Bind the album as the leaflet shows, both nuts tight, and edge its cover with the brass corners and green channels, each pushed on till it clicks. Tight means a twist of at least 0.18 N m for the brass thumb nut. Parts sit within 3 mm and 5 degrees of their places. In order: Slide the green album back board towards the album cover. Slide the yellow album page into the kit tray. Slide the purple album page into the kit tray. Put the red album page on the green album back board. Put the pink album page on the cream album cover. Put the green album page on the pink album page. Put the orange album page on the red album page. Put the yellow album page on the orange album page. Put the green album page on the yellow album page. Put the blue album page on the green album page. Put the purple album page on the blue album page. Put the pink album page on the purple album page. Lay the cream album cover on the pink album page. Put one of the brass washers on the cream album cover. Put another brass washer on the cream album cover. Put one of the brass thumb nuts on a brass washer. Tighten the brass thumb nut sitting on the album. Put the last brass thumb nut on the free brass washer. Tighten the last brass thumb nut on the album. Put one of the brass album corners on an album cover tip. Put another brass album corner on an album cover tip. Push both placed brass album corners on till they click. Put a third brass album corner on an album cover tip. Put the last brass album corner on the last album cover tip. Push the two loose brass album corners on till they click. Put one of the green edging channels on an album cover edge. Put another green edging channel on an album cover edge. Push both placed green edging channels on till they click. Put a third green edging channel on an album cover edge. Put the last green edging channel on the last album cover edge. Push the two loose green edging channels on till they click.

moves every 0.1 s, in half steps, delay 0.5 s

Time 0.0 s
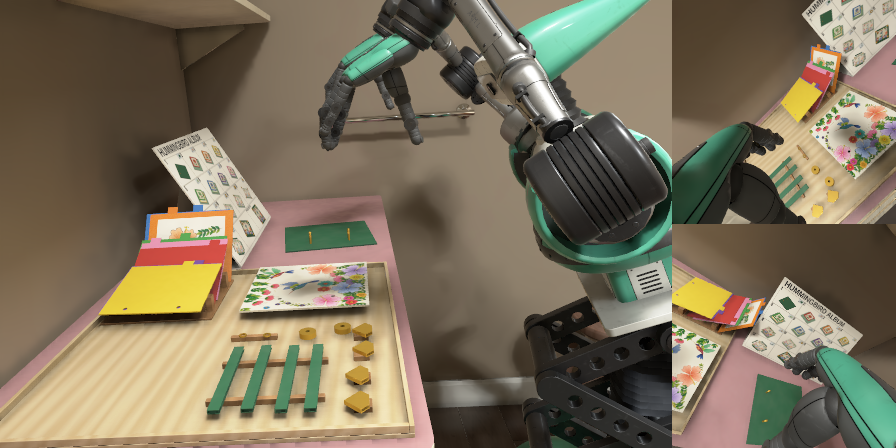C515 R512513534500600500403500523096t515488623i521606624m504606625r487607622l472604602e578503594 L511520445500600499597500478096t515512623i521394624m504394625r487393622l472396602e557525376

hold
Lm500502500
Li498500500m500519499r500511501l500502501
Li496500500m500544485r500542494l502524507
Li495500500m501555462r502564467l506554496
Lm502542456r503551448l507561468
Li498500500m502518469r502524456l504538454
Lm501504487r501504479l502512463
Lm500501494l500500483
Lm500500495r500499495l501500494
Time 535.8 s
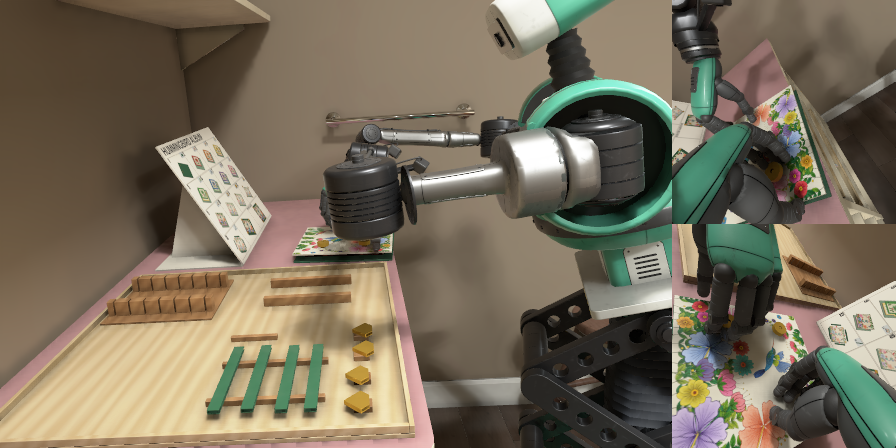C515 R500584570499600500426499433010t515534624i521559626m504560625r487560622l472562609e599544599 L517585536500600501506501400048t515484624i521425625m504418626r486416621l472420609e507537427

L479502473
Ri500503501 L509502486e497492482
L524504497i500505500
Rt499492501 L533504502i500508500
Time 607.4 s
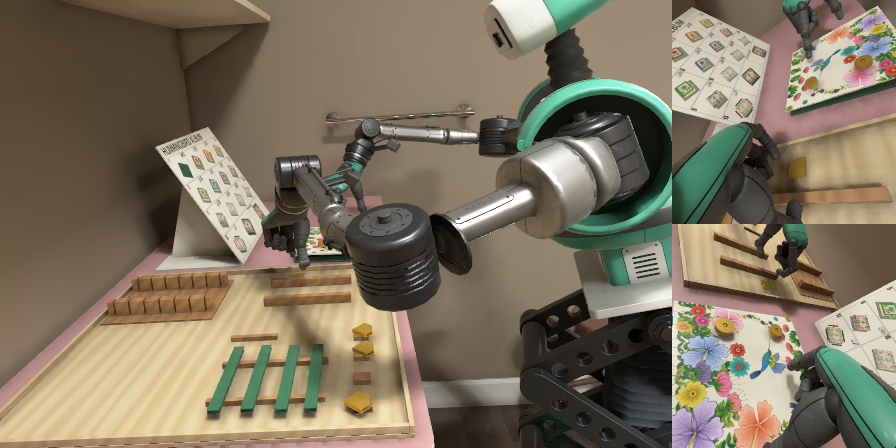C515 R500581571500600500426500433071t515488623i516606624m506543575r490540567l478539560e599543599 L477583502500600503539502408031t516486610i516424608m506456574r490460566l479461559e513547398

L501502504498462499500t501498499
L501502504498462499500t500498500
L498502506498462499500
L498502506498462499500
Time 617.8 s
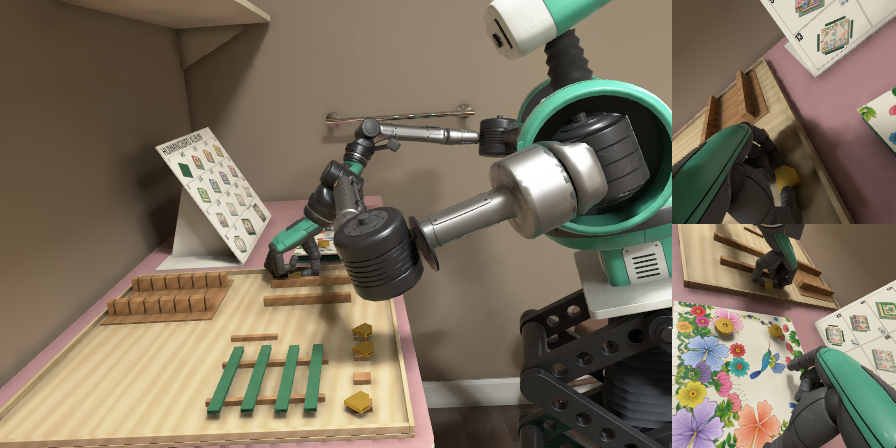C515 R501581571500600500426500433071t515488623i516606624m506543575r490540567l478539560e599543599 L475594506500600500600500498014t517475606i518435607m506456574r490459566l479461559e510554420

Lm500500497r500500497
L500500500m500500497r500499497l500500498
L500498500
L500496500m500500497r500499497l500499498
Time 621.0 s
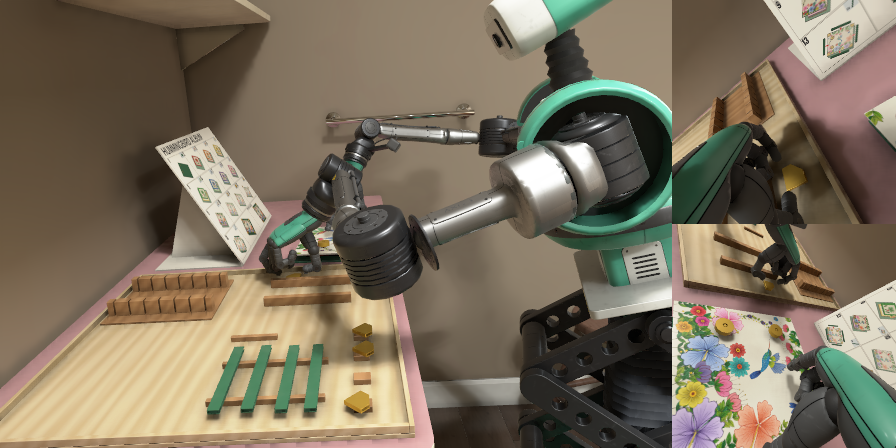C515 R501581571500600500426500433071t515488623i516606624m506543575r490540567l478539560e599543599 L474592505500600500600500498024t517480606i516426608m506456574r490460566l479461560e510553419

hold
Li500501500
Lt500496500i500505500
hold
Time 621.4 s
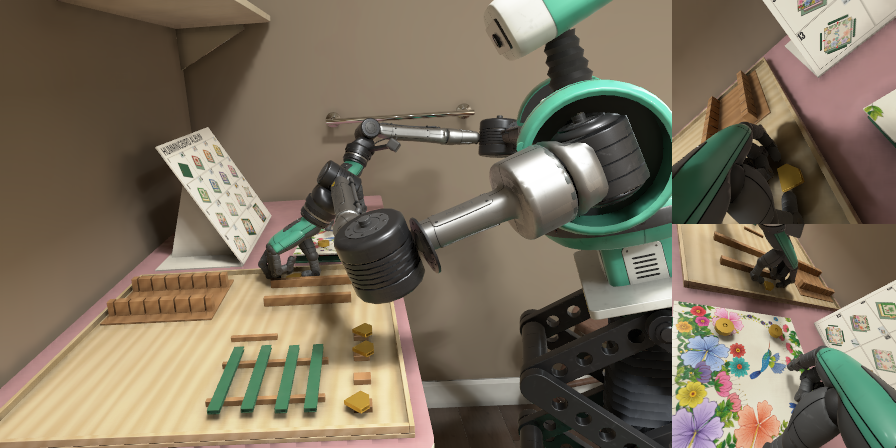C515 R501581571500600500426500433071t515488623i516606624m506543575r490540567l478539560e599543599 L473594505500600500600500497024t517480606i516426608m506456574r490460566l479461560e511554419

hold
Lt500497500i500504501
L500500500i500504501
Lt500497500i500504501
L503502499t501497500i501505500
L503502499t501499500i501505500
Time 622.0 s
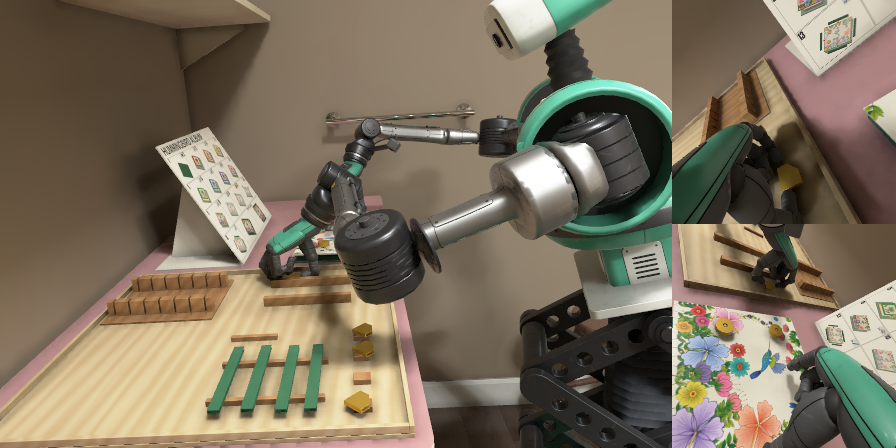C515 R501581571500600500426500433071t515488623i516606624m506543575r490540567l478539560e599543599 L473594505500600500600500497020t517478606i517430607m506456574r490460566l479461560e511554419

Li500502499r500500499l500500499
Lt500495498i501504498m500500497r500500497l500500497
Lt500492497i501507496
Li501507497m500500497r500500497
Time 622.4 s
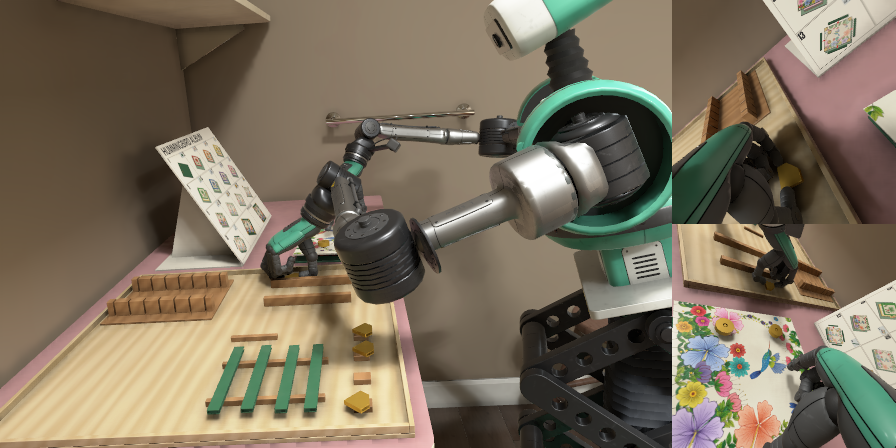C515 R500581571500600500426500433071t515488623i516606624m506543575r490540567l478539560e599543599 L473594505500600500600500497014t517475606i517434608m506456574r490460566l479461560e511554419

Lt500492497i501509497m500500497r500500497l501500498
Lm500500497r500500497l501500498
Lm500500497r500500497l501500498
L500502500m500500497r500500497l500500498
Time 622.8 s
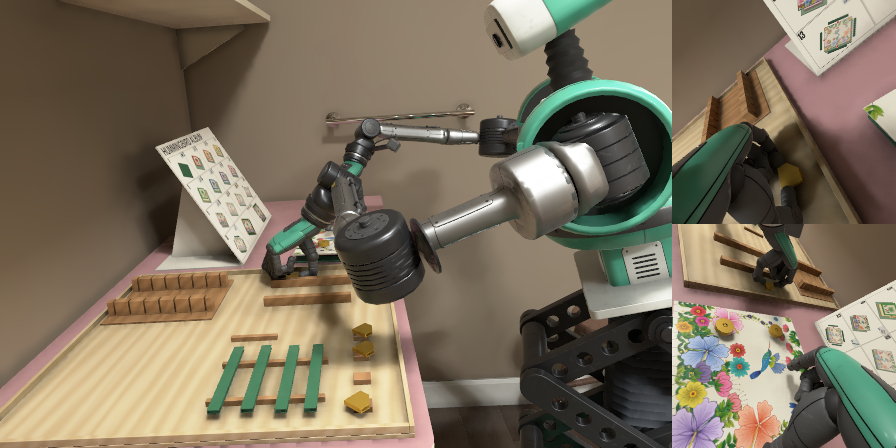C515 R501581571500600500426500433071t515488623i516606624m506543575r490540567l478539560e599543599 L474594505500600500600500497012t517473606i518436607m506456573r490460565l479460558e511554418

hold
Lt500492496m500500497r500499497l500500498
hold
L500502500
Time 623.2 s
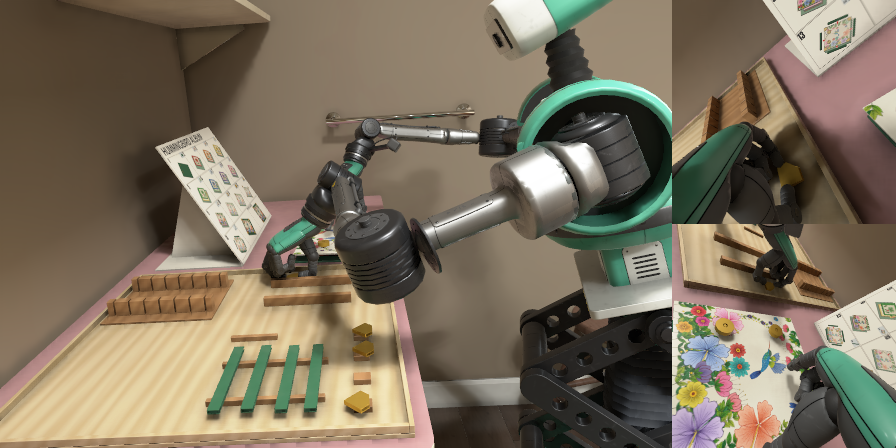C515 R501581571500600500426500433071t515488623i516606624m506543575r490540567l478539560e599543599 L474594505500600500600500497012t517473607i518436607m506456569r490460561l479460556e511554419

L500500500m500499498r499499499l500499499
hold
hold
Lr500499499l500499499
L500498500
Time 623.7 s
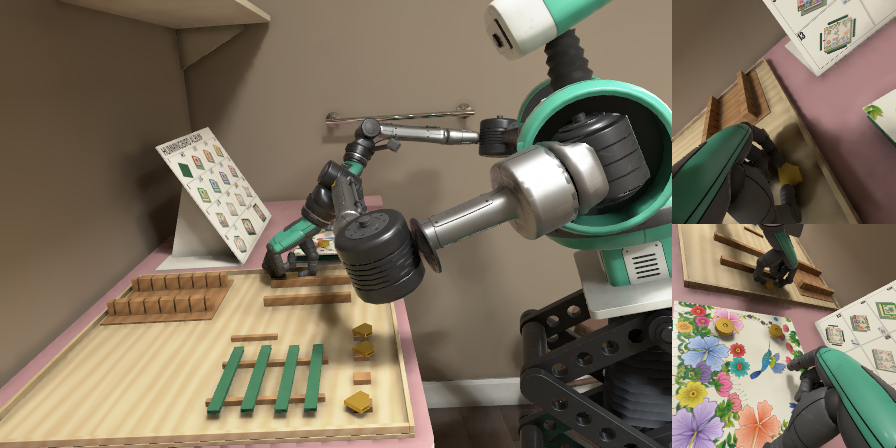C515 R501581571500600500426500433071t515488623i516606624m506543575r490540567l478539560e599543599 L474594505500600500600500497011t517473607i518436607m506456564r490459557l479460553e511554419

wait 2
L500500500t500493496i501506498r500499500
Lt500497498i500503500m500500501r500500501
L500498500m500500503r500500502l501501502
Lm500501504r500501503
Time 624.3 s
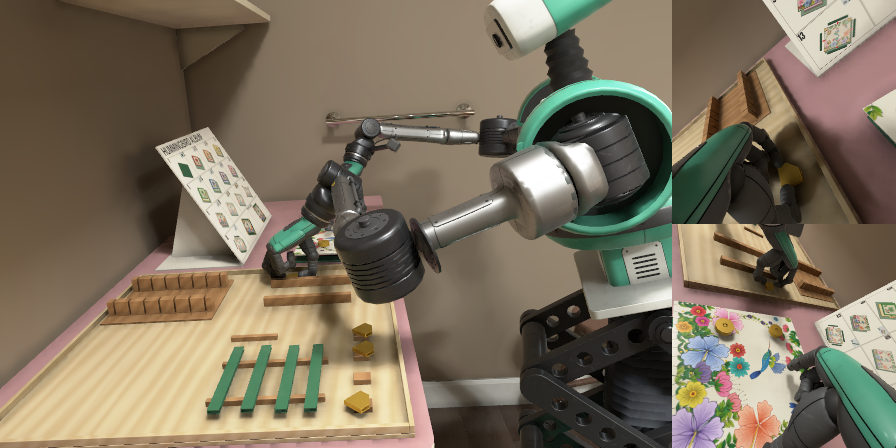C515 R501581571500600500426500433071t515488623i516606624m506543575r490540567l478539560e599543599 L474594505500600500600500497012t517472607i518436607m506455563r490458556l478459551e511554419

Lt501498498i501504498r500501503l500501503
Lt501497498i501505497
Li501506497
Lt500496498m500500499r500500499l501499499
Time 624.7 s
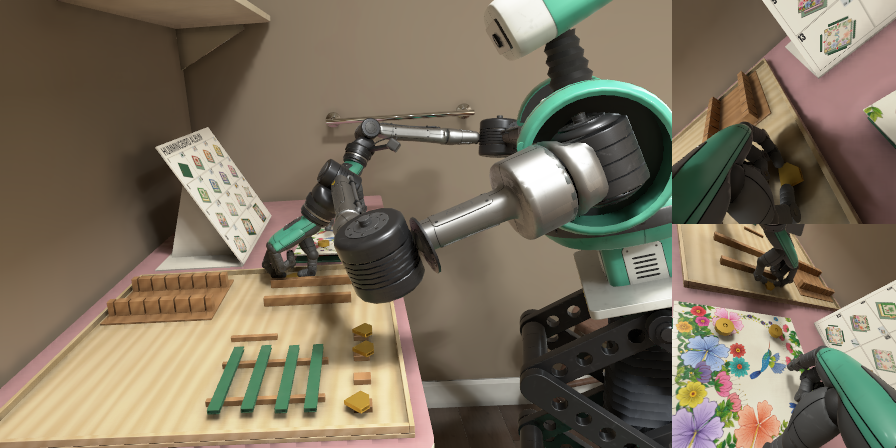C515 R501581571500600500426500433071t515488623i516606624m506543575r490540567l478539560e599543599 L474593505500600500600500497011t517472607i518436608m506455563r490457557l478459551e511554419

Lt500494498i501507498r500499498
Lt500493497i501507498m500499498l500499498
Lt501493497i501507498m500499498
L501498498t501492497i501507498m500499498r499499498l500500499
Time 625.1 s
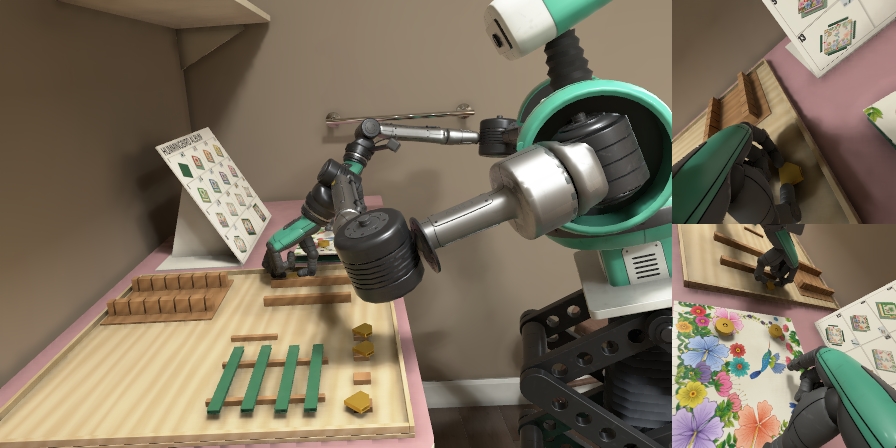C515 R501581571500600500426500433071t515488623i516606624m506543575r490540567l478539560e599543599 L474593505500600500600500497010t518471606i518437607m506456567r490459560l478460554e510554419

Lt501494498i501506499l500500499
L500494500t501495499m500500499
Lt499502503i499499503m500501510r500503509l501502508
Lt499500503i499501503l501502508
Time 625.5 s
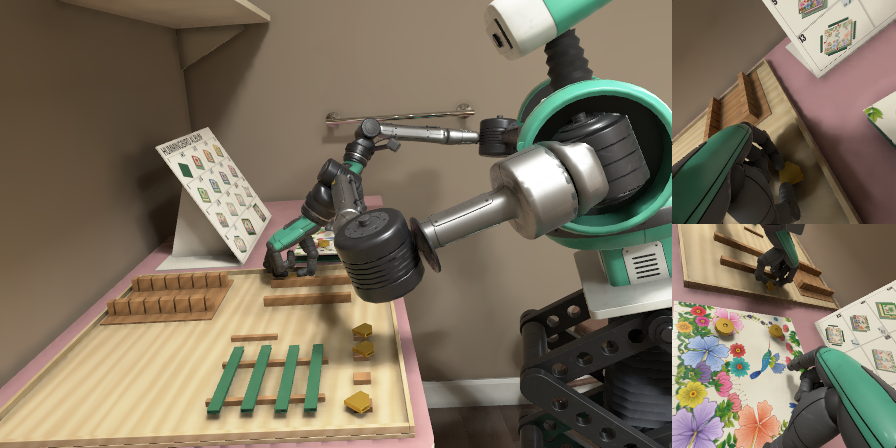C515 R501581571500600500426500433071t515488623i516606624m506543575r490540567l478539560e599543599 L474593505500600500600500497003t517467605i519443605m506455565r490458558l478459553e510554419

L500498500t499499503
Lt500496501i500503501
L501488503500502500500t500495500
L501476504t500498499i500502499
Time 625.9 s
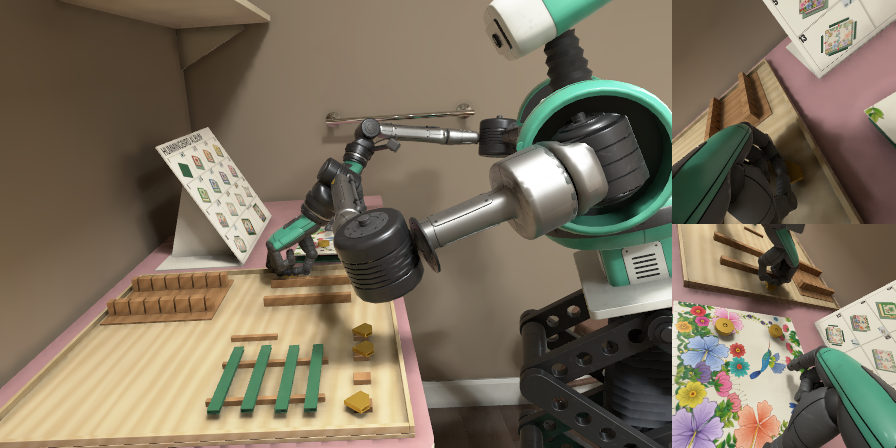C515 R500581571500600500426500433071t515488623i516606624m506543575r490540567l478539560e599543599 L474593505500600500600500497000t518461603i520448605m507455564r490457557l478459552e510554419

L503470505501504498500t501498499i501504498m500500498r500499498l500500498
L503470505501504498500t501498498m500500497r500500497
L501480503i501503498m500500497l501500497
Lm500500497r500500497
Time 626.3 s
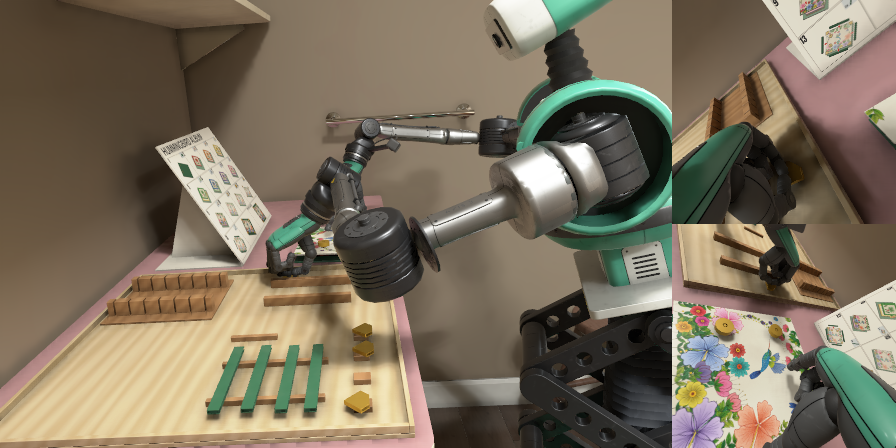C515 R500581571500600500426500433071t515488623i516606624m506543575r490540567l478539560e599543599 L474592505500600500600500497000t517461607i519448608m507456574r490460566l479461560e510553419

Ll500499498
Lm500500498r500499498
hold
Lt500501503i499499503
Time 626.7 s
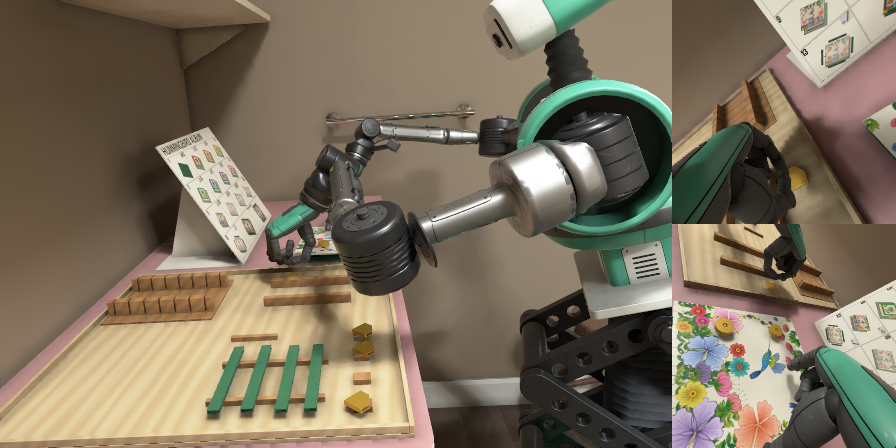C515 R501581571500600500426500433071t515488623i516606624m506543575r490540567l478539560e599543599 L474586506501600500600499494000t518460606i520449608m507456571r490460563l479461558e510551420

Lt500512512i496481515m500500501
Lt498534518i495459518m500500504r500500502l501501501
Lt496542514i496451510m500500505r500501504l500500502
Lt498538505i499465501m500500505r500501505l500500502
Lt500519500i501485498r500500502l500500502
Lt500510498i501495499r500500502
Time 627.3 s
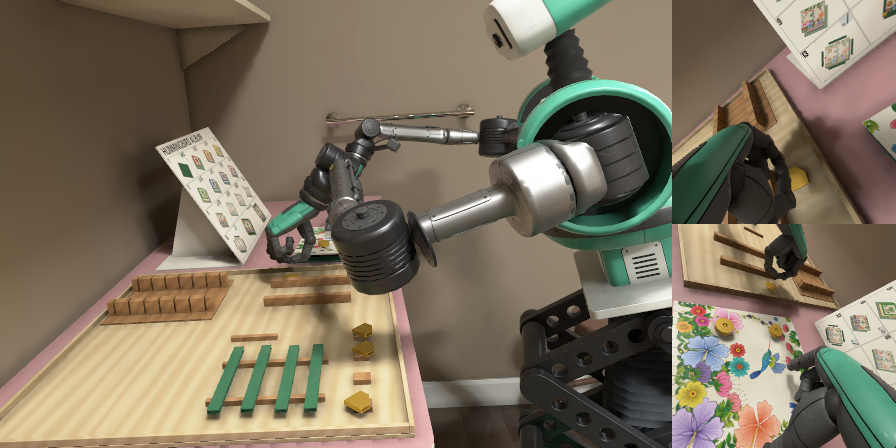C515 R500581571500600500426500433071t515488623i516606624m506543575r490540567l478539560e599543599 L474586506501600500600499494000t518463610i518445614m507456569r490459561l478460556e510551420

Lt500504499
Lt500497501i500502501r500500501l501501501
L500500500500502500500t500490501i500508502
Lt500486501i500512501
